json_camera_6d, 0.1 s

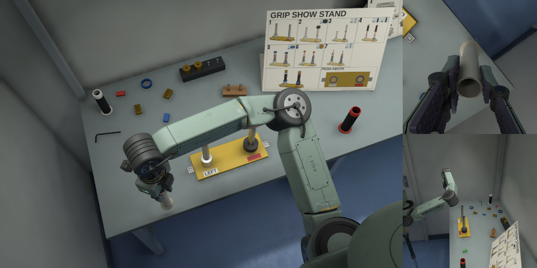R -110 159 932, 5 48 88, -36 83 -43, 24. Base. Camera 1893, -6 -47 -88
{"arm": {"position": [-0.110, 0.159, 0.932], "rotation": [0.931, 0.296, -0.215, -0.362, 0.828, -0.428], "gripper": 0.024}, "base": [0.000, 0.000, 0.000]}

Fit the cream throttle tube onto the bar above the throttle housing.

{"arm": {"position": [-0.055, 0.127, 0.919], "rotation": [0.902, 0.348, -0.256, -0.427, 0.805, -0.410], "gripper": 0.000}, "base": [0.000, 0.000, 0.000]}
